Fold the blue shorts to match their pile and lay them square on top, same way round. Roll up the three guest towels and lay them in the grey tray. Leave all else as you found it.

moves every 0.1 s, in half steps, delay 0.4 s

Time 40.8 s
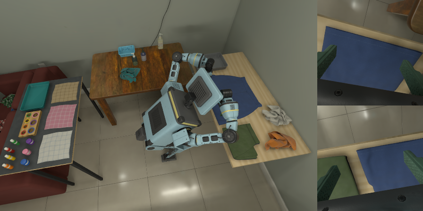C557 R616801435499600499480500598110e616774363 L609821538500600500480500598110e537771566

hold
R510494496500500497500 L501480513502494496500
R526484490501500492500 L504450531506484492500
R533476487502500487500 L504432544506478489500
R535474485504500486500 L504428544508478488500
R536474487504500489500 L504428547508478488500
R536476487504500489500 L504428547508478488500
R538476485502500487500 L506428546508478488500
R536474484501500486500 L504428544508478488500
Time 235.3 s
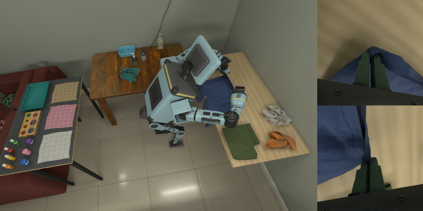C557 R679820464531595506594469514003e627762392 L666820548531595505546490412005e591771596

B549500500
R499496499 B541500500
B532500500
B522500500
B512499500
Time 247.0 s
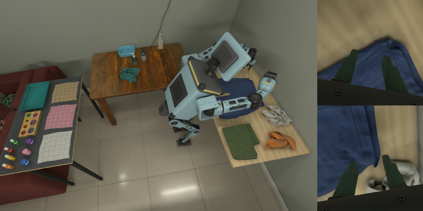C557 R733814492519598503597481514042e673762431 L718816567515599504574491434042e639770596

R480458541 L473466518497480503500
R481462538 L476468516497480503500
R487476525 L485480510
hold
L501500499500500500500
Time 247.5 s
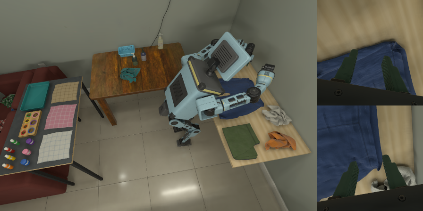C557 R727802503520598504597480514045e670756440 L710806572514599503586489450045e633766602

hold
hold
hold
R496500477500498500497 L508520485499492496494
R492502454500498503500 L518540469498486491490
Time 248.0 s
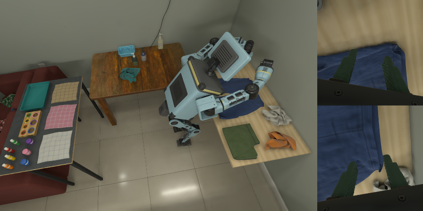C557 R725797509520598503597480514045e668753445 L707802574513599503590489458045e631764604

R491500444 L520548459496486490500
R491500447500500503500 L521544460496484490495e512516489
R489500448498500504500 L521546463496484490500e515514487
R489500448500500506497e502494448 L521544463496486490495
R489500448e502492448 L518546463498484491500
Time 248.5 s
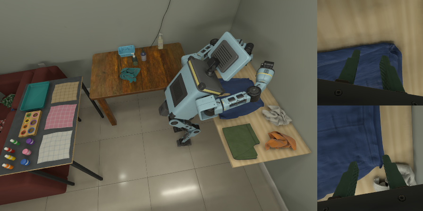C557 R723797501519598504597481515042e670753435 L710808569518598503593484466035e633768603

R489498448500500503500 L519542462498484489495
R489506445498500504500 L519550462498484489500
R492502451498500504500 L521546463496486490496
R495500473500500503500 L521544463498486491500
R498500491 L519544464498484491495
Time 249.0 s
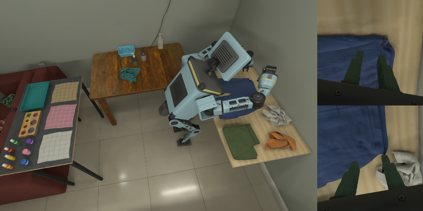C557 R721797488516599503597484515039e671752422 L715820559525597504595476480020e636770600

L519544464496484490500
L519544467496486490500
L513538481499492493500
L506530498500498497496
L504528504
